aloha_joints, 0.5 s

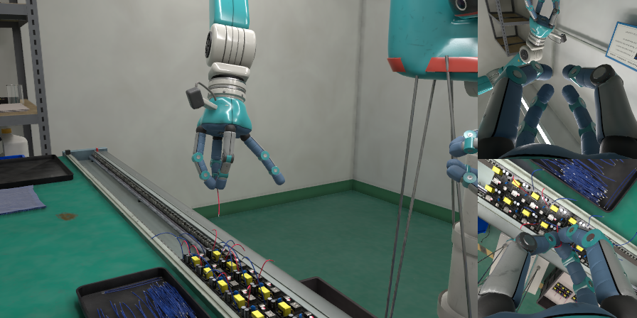R joints 87 45 -117 86 -92 26 -3, 545 -203 168, 30 23 -93, -35 -88 -33, 0, tips 0 -4 122, 10 0 123, 0 4 120, -97 0 107. L joints 7 30 -29 98 -56 34 44, 428 94 236, 42 -91 3, 61 25 -76, 18, tips 0 17 123, 17 0 123, 0 -15 123, -17 0 123. Torso joints 506. Camera 943 304 348, -64 -74 -22, -76 65 0
[0.123, 0.523, -0.505, 1.715, -0.972, 0.599, 0.769, 0.14, 0.000, 0.017, 0.123, 0.017, 0.000, 0.123, 0.000, -0.015, 0.123, -0.017, 0.000, 0.123, 1.523, 0.790, -2.050, 1.509, -1.610, 0.450, -0.059, 0.00, 0.000, -0.004, 0.122, 0.010, 0.000, 0.123, 0.000, 0.004, 0.120, -0.097, 0.000, 0.107, 0.506]

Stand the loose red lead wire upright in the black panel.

[0.123, 0.523, -0.505, 1.715, -0.972, 0.599, 0.770, 0.14, 0.000, 0.016, 0.123, 0.016, 0.000, 0.123, 0.000, -0.015, 0.123, -0.017, 0.000, 0.123, 1.520, 0.642, -2.039, 1.265, -1.393, 0.759, -0.079, 0.00, 0.000, -0.004, 0.122, 0.007, 0.000, 0.122, 0.000, 0.001, 0.119, -0.097, 0.000, 0.107, 0.506]
